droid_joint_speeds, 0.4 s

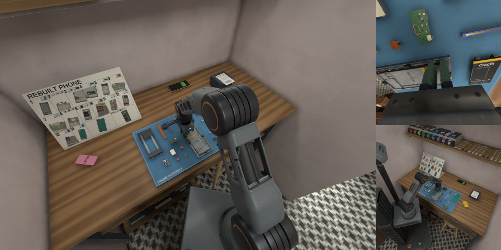R joints -34 40 98 0 41 84, 458 271 38, 1 0 -100, 76 65 1, 11. Torso joints 525. Base. Head 10 53. Camera 13 179 695, 60 10 -80, 17 -99 0

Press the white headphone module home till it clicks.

[0.00, -0.02, -0.01, 0.01, 0.04, -0.01, 0.88, 0.002, 0.000, 0.000, 0.000, 0.00, 0.00]
